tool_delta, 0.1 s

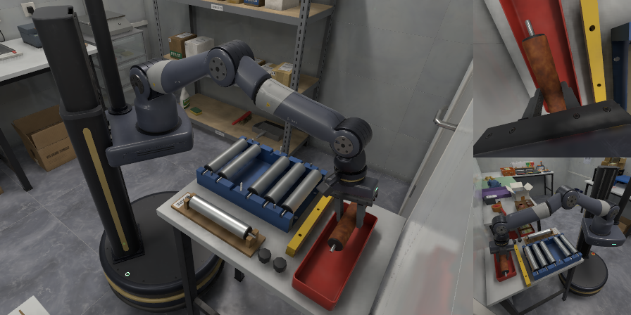R 285 572 500, 18 97 -15, -78 23 58, 37. Base. Camera 1430, 1 61 79, 100 -1 0

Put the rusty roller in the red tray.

R523501506501499500463 B500500500
